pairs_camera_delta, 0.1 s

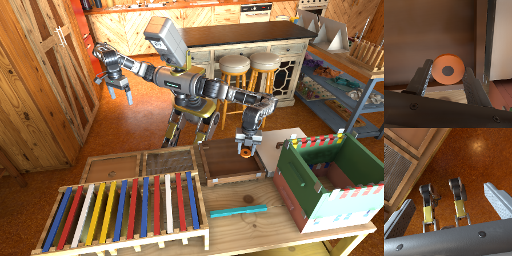R -351 -143 1066, 4 79 62, -85 -30 44, 110. L 250 111 996, 4 79 61, 98 10 -19, 48. Base. Camera 821, -4 -79 -62

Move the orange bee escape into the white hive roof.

R: position x=+0 y=+0 z=+0 | L: position x=+53 y=-1 z=+3 rotation rx=+0.0 ry=+0.2 rz=-0.3 grip=-10 | base forward=+0 left=+0 turn_left=+0.0
